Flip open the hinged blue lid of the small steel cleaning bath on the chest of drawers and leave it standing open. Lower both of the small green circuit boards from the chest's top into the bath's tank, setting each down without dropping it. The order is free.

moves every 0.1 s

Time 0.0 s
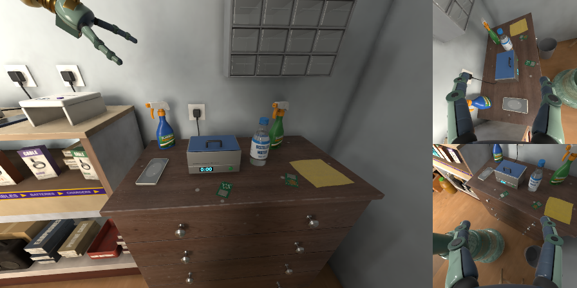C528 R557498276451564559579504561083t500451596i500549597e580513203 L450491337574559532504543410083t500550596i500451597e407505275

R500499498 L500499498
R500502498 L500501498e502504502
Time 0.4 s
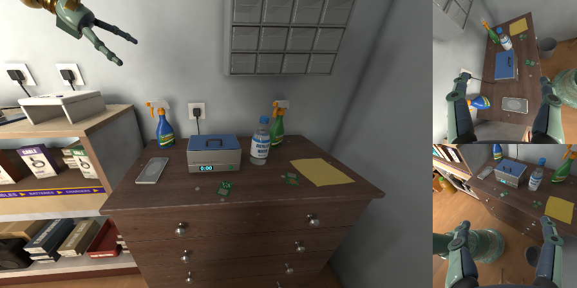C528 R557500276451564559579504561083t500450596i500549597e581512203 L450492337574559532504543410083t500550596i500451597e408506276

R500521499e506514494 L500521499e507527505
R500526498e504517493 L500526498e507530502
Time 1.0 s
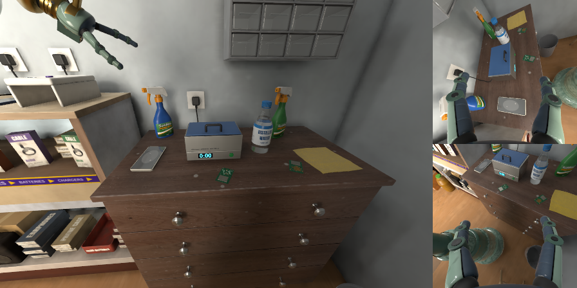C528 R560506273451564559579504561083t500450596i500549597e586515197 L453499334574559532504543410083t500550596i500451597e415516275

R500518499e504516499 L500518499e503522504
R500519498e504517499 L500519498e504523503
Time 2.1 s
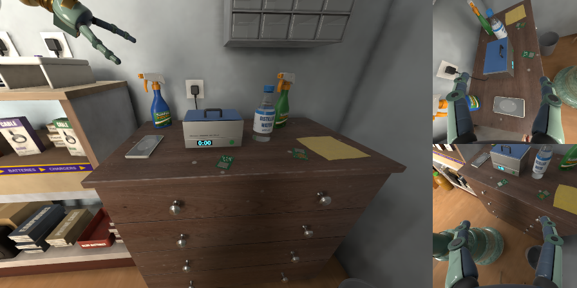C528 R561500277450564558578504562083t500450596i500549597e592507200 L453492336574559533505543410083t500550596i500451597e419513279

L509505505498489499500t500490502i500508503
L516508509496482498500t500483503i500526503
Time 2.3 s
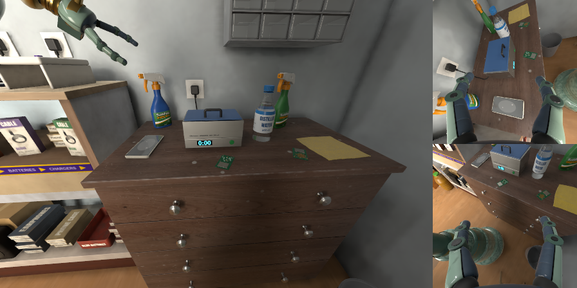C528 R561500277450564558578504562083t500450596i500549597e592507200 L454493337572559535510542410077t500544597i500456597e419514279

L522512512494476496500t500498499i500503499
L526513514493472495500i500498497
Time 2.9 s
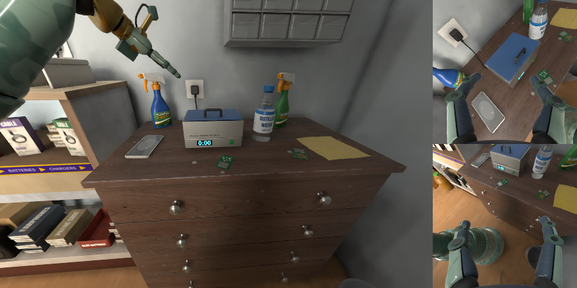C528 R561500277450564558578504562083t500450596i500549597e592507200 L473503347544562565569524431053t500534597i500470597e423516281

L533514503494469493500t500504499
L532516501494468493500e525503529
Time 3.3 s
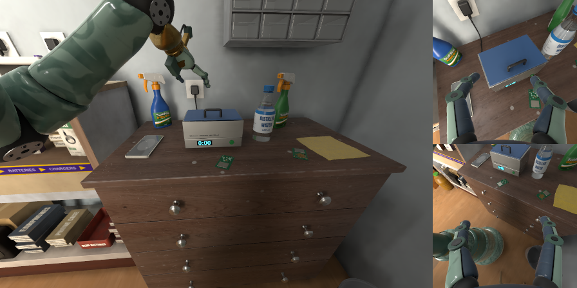C528 R561500277450564558578504562083t500450596i500549597e592507200 L487510348517565574595511469064t500538596i500463597e433518293

L527520501496472493500
L522520503496477493500
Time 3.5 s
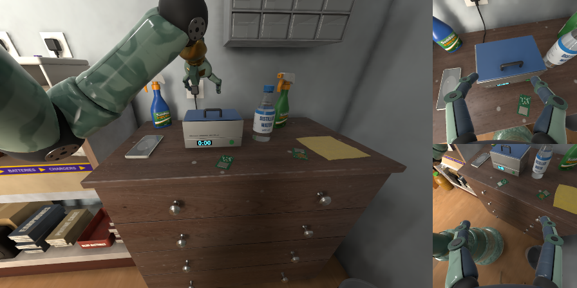C528 R561500277450564558578504562083t500450596i500549597e592507200 L491513349507566575599507485065t500538596i500462597e442521297

L516518505498483495500
L509512503499490498500
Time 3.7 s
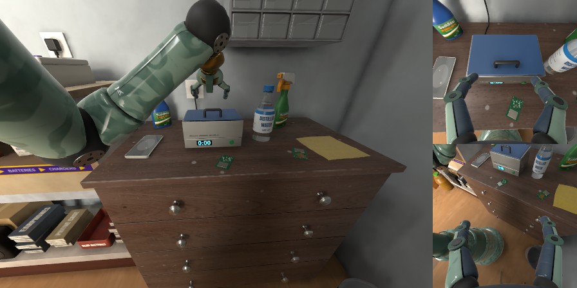C528 R561500277450564558578504562083t500450596i500549597e591507200 L495518350498568574600501501065t500538596i500462597e449524297

L503505501499496499500
hold
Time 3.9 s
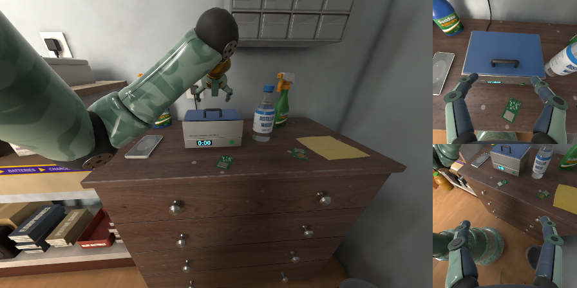C528 R561500276450564558578504562083t500450596i500549597e591507200 L497520350494568573600500508065t500538596i500462597e451524297

hold
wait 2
L499499499
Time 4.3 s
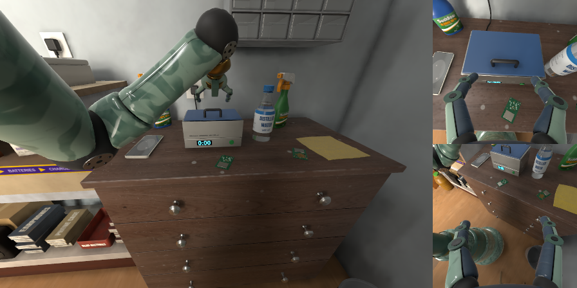C528 R561500277450564558578504562083t500450596i500549597e591507200 L497520351494568573600500507065t500538596i500462597e451524297

L498499498
hold
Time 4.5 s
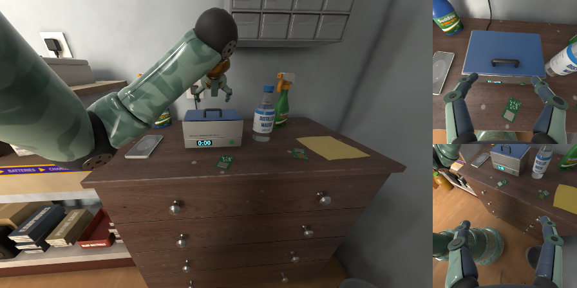C528 R561500277450564558578504562083t500450596i500549597e591507200 L497520350494568573600500507065t500538596i500462597e450524297

hold
L500499500t500499500i500501500
L500504504
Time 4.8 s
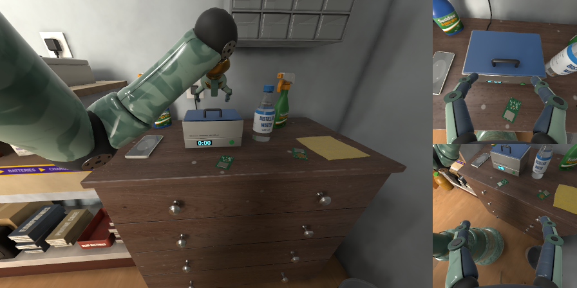C528 R561500277450564558578504562083t500450596i500549597e591507200 L497520350494568573600500507065t500538596i500462597e450524297

L499510509e498499501
L498514513e497499500
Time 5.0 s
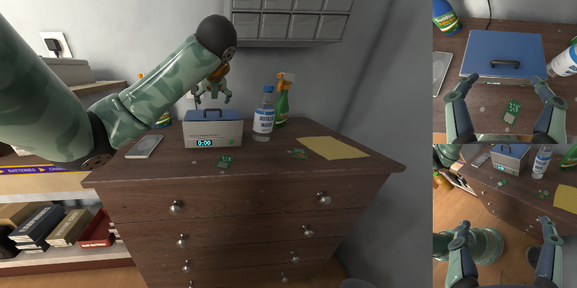C528 R561500277450564558578504562083t500450596i500549597e591507200 L497522352494568573600500507064t500537596i500463597e450524297

L498516516501499500500e500500499
L499515515e501501500
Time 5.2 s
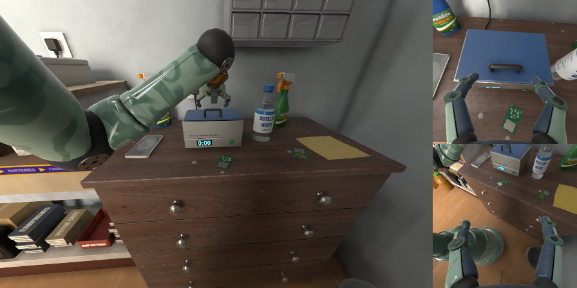C528 R561500277450564558578504562083t500450596i500549597e591507200 L497525355494568573600500508063t500537596i500463597e450524297

L499512512
L499508509
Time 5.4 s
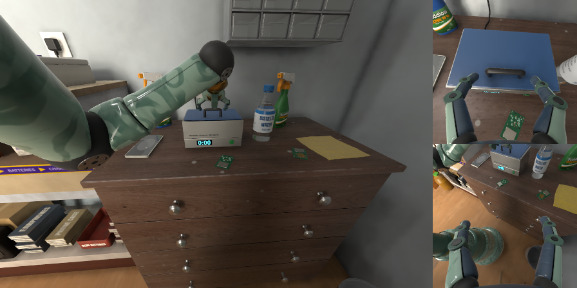C528 R561500277450564558578504562083t500450596i500549597e591507200 L496528358494568573600500508063t500537596i500463597e450524297

L499506506
L499503503
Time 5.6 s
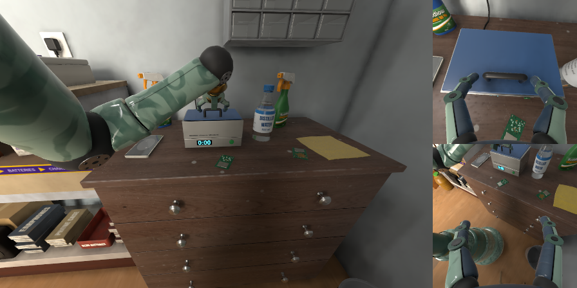C528 R561500277450564558578504562083t500450596i500549597e592507200 L496530361494568573600500508063t500537596i500463597e450524297

hold
hold
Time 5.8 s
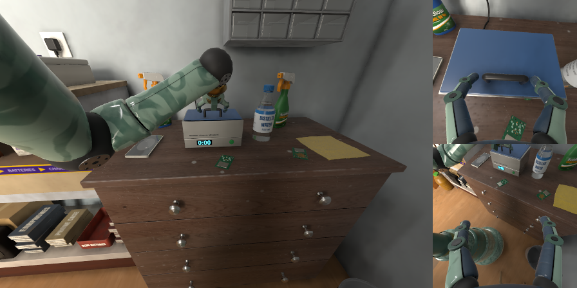C528 R561500277450564558578504562083t500450596i500549597e592507200 L496530361494568573600500508063t500537596i500463597e450524297

Lt500495500i500505500
Li500503500
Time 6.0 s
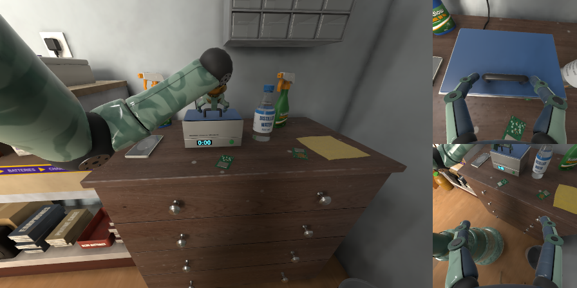C528 R561500277450564558578504562083t500450596i500549597e591507200 L496530361494568573600500508062t500537596i500463597e450524297

Lt500494501i500510501
Lt500493500i500505500
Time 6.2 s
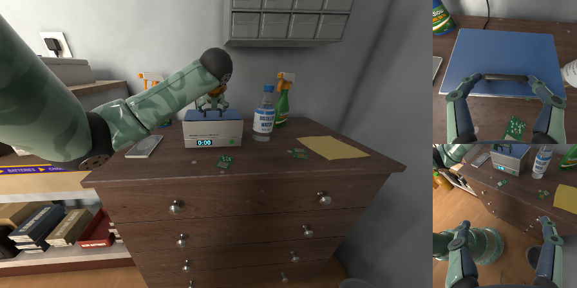C528 R561500277450564558578504562083t500450596i500549597e591507200 L496530361494568573600500508054t500533597i500468597e450524297

Lt500504500
Lt500501500
Lt500495500i500512499
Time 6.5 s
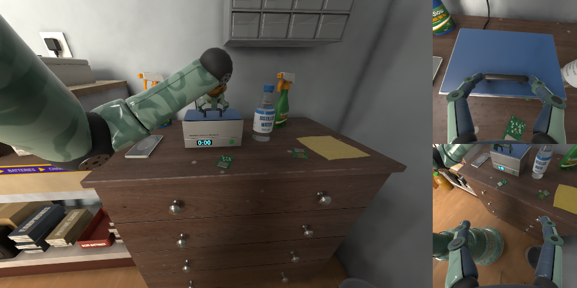C528 R561500277450564558578504562083t500450596i500549597e591507200 L496530361494568573600500508055t500534597i500469597e450524297

Lt500487499i500520497
Lt500486499i500522496
Lt500484498i500524495
Lt500484498
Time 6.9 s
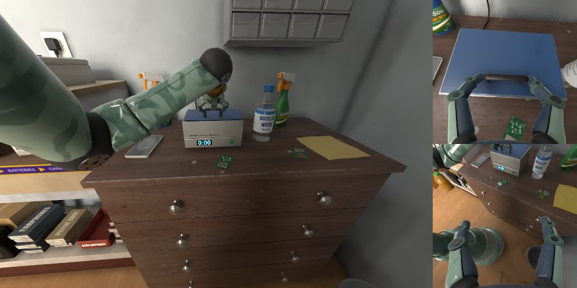C528 R561500277450564558578504562083t500450596i500549597e592507200 L496530361494568573600500508050t500532596i500470597e450524297

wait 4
L500499498
L501499498
hold
hold
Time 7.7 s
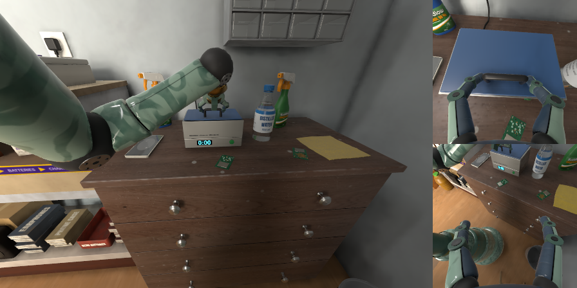C528 R561500275451564559579504561083t500450596i500549597e590507198 L497531361495568573600500507050t500531596i500470597e450524297

L500494500499501500500
L500489502
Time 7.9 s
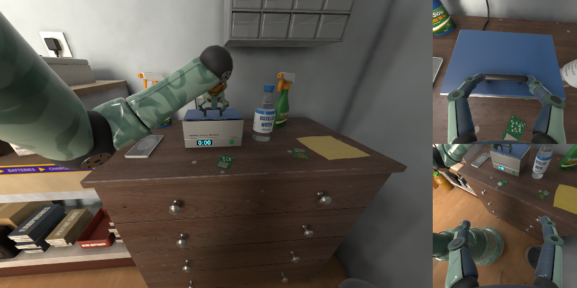C528 R561500275451564559579504561083t500450596i500549597e590507198 L497530361495568573600500506050t500531596i500470597e450524298

L499483506498500499500
L499478510497500499500
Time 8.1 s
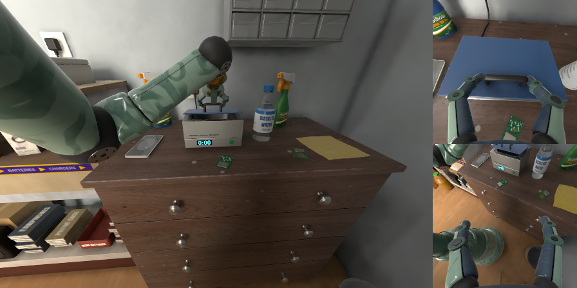C528 R561500277450564558578504562083t500450596i500549597e592507200 L496526363495569572600500508050t500531596i500470597e451523299

L499476514496500499500
L498476518495500500500
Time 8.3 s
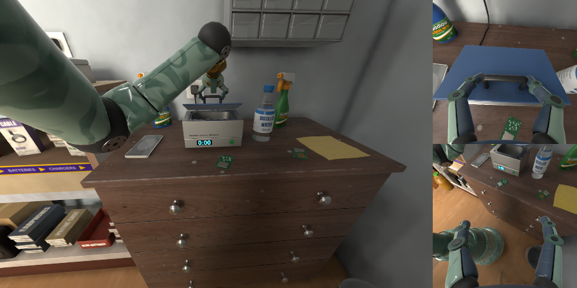C528 R561500277450564558578504562083t500450596i500549597e592507200 L496520367495572569600500508048t500530596i500471597e453520303

L498478522494500500500
L497480524494500499500
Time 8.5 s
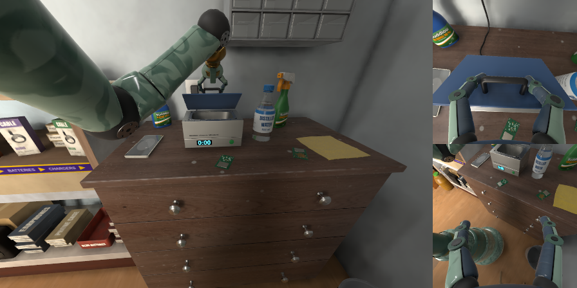C528 R561500277450564558578504562083t500450596i500549597e591507200 L496516372495576565600500507045t500529596i500473597e456517307

L497483525494500499500
L497487526494500500500
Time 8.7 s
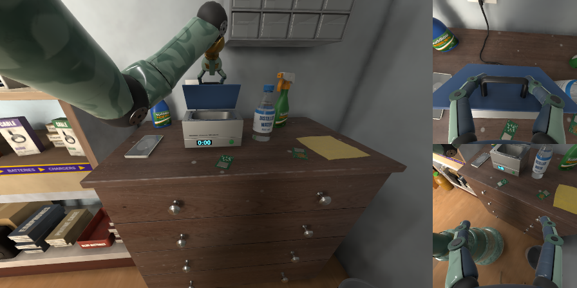C528 R561500275451564559579504561083t500450596i500549597e590507198 L496513378497579562600499506045t500529596i500474597e459513311

L497491527494500500500
L497494527493500500500t500488499i500518496
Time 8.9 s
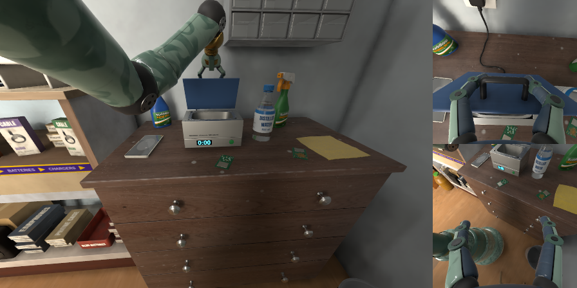C528 R560500275451564559579504561083t500450596i500549597e590507198 L496512384497582557600499506043t500529596i500475596e463509314

L497497523494499500500t500490499i500515497
L498499516496500500500t500493500i500510499
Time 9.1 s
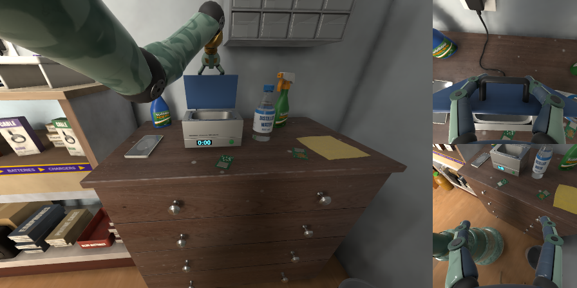C528 R561500275451564559579504561083t500450596i500549597e590507198 L496511389497584554600500506043t500529596i500475596e466504317

L498499508498500500500t500498500i500503500
Lt500501500i500499500
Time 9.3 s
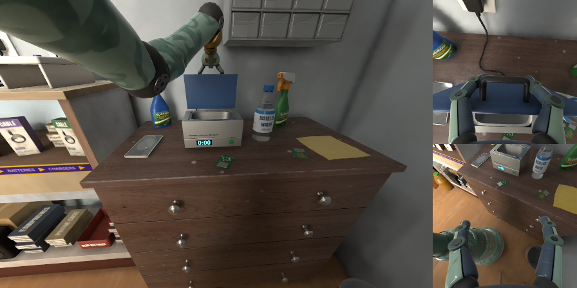C528 R560500275451564559579504561083t500450596i500549597e590507198 L495512390497585553600500506045t500531596i500475597e467502318

Lt500503500i500497500
Lt500504500i500495500
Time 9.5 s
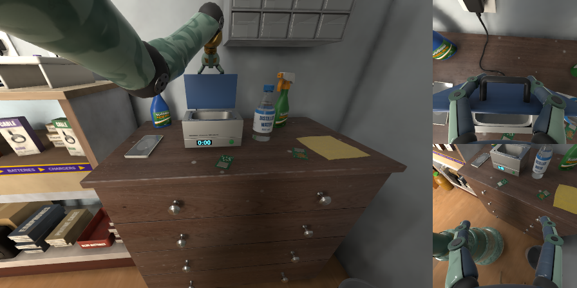C528 R560500275451564559579504561083t500450596i500549597e590507198 L495511390497585553600500506047t500532596i500473597e468502318

Lt500507500i500489500
Lt500507500i500491500
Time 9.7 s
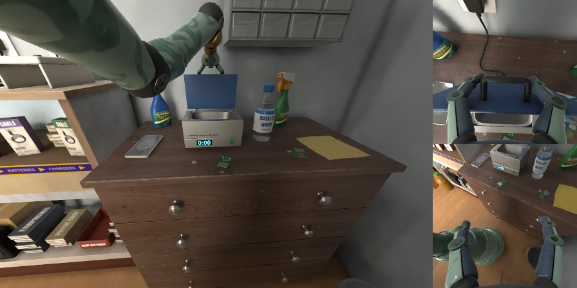C528 R560500275451564559579504561083t500450596i500549597e590507198 L495511390497585553600500506058t500536596i500468597e468502318

Lt500502500i500494500
Lt500499500
Lt500497500
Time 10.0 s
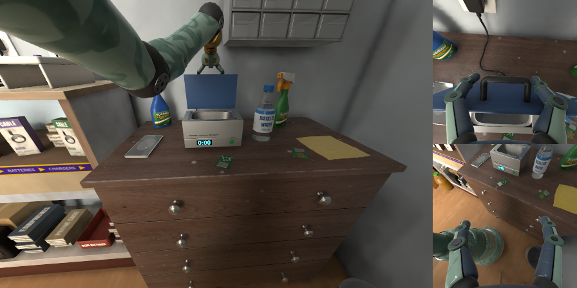C528 R560500275451564559579504561083t500450596i500549597e590507198 L495511390497585553600500506062t500537596i500464597e468502318

L500497498
L500491496
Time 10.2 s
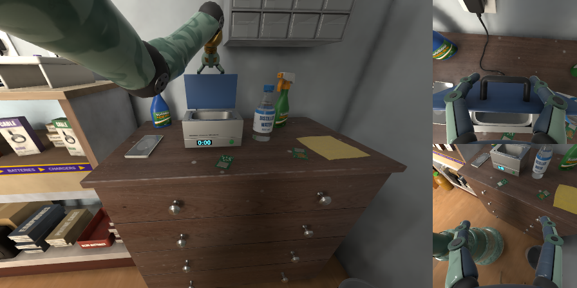C528 R560500275451564559579504561083t500450596i500549597e590507198 L495511390497585553600500506061t500536596i500464597e468502318

L500483492e498494502
L500478488502500500500
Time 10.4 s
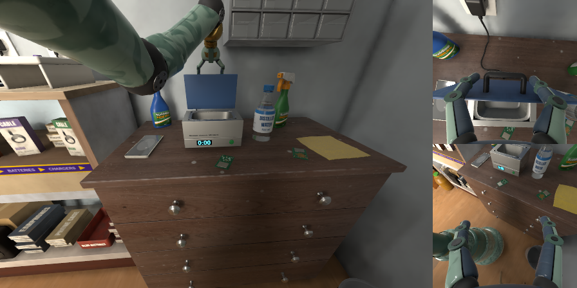C528 R560500275451564559579504561083t500450596i500549597e590507198 L495507388497585553600500506061t500536596i500464597e467501318

L501478484504500500500
L501486480506500500500
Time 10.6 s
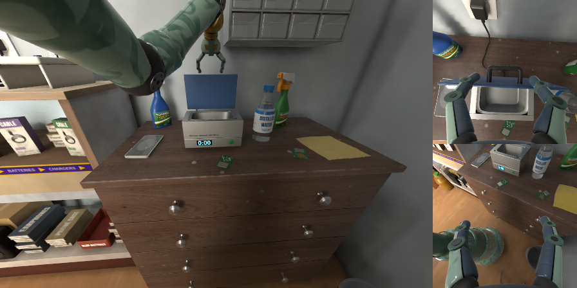C528 R560500275451564559579504561083t500450596i500549597e590507198 L496503385497583555600500506061t500536596i500464597e466501318

L501497478508500500500t500496500i500505500
L501510484508500501500
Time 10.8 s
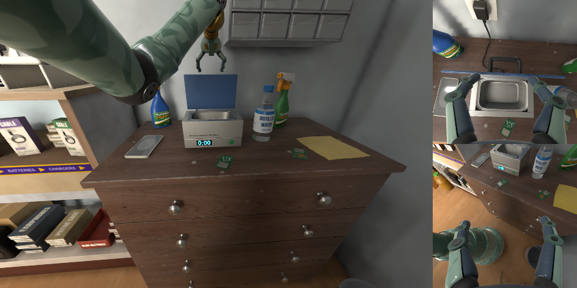C528 R560500275451564559579504561083t500450596i500549597e590507198 L496503380497579561600500506057t500534596i500466597e463505316

L500518492508500501500
L499517502507500500500t500498500i500505500
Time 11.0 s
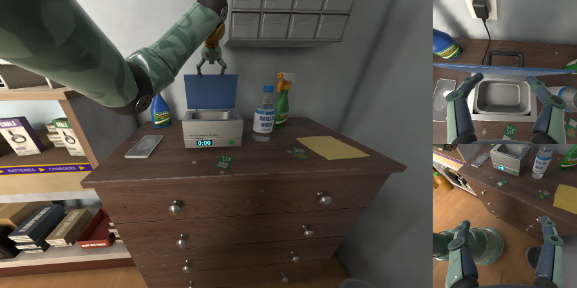C528 R561500275451564559579504561083t500450596i500549597e590507198 L496507380496575566600500506053t500532596i500468597e461509314

L498512511505500500500i500504500
L499507515504500500500t500498500
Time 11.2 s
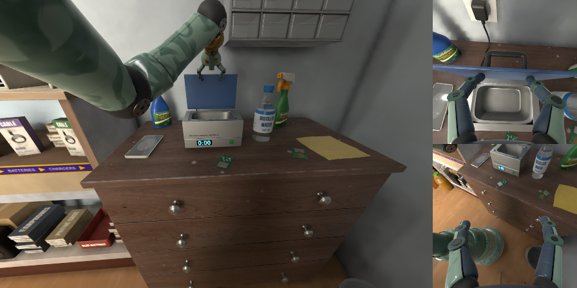C528 R561500276450564558578504562083t500450596i500549597e591507200 L495510383495573568600499508049t500532596i500471597e460510313

L499502515503500501500t500497500
L498499513502500501500t500501500i500501500
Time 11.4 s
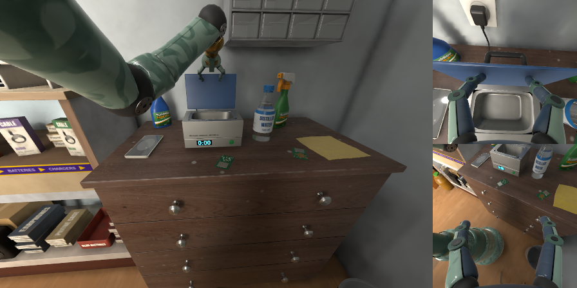C528 R561500275451564559579504561083t500450596i500549597e590507198 L496510386496572570600500506047t500530596i500472597e461509313

L498499511502500500500t500496500i500509499
L499500508t500498500i500501500
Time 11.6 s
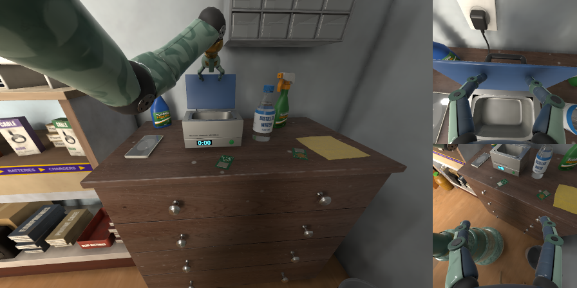C528 R561500275451564559579504561083t500450596i500549597e590507198 L495510389496571571600500506043t500529596i500475597e462508314

L499500506t500494500i500508499
Lt500500501i500496500
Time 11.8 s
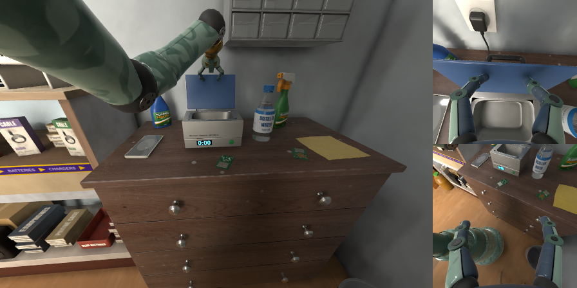C528 R561500275451564559579504561083t500450596i500549597e590507198 L495510390496571571600500506040t500527596i500476597e462508314

Lt500501500
hold
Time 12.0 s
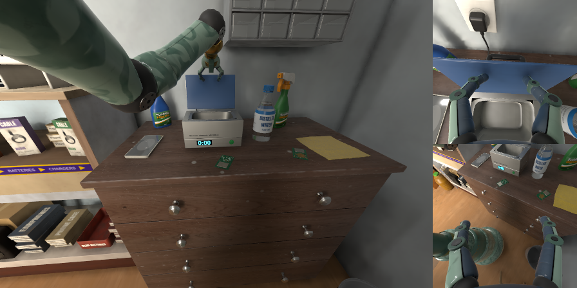C528 R561500275451564559579504561083t500450596i500549597e590507198 L495510390496571571600500506043t500528597i500474597e462508314

hold
L500502487499501500500
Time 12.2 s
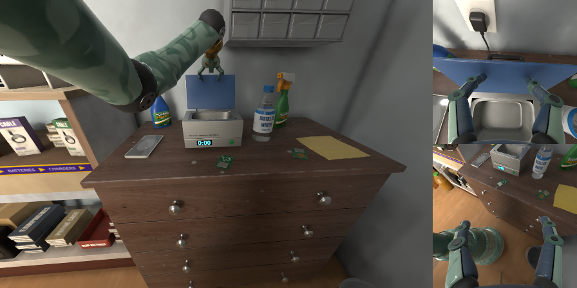C528 R561500275451564559579504561083t500450596i500549597e590507198 L495510390496571571600500506045t500528596i500473597e462508314

L501505473499503500500e486511491
L501510461499506500500e479516486
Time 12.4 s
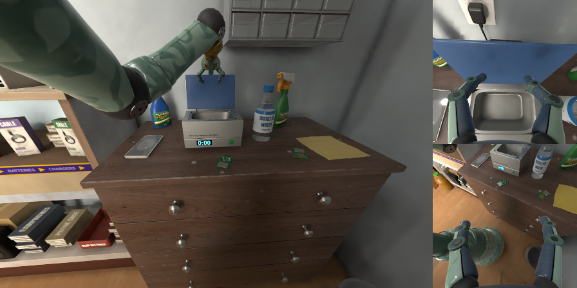C528 R560500275451564559579504561083t500450596i500549597e590507198 L496512383498571570600500503045t500528596i500472597e459510312

L501515454498508500500e477519481
L503520452497509500500e478520478
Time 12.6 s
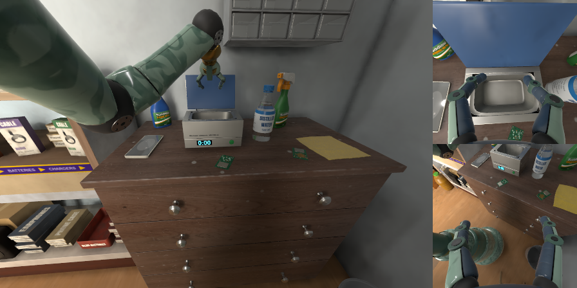C528 R561500275451564559579504561083t500450596i500549597e590507198 L496516372503572569600500496045t500528596i500472597e454515308

L504524452496511500500
L506526452496511500500
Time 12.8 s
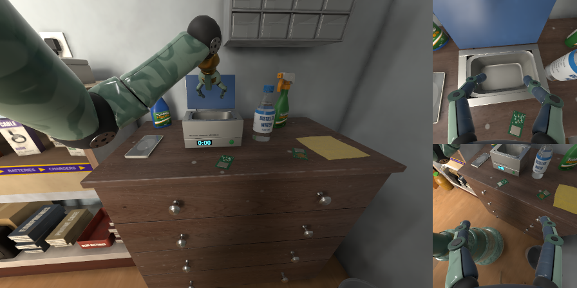C528 R561500276450564558578504562083t500450596i500549597e591507200 L496522362507574566599500489045t500528596i500472597e449519303

L507527453497511500500
L508529455497511501500
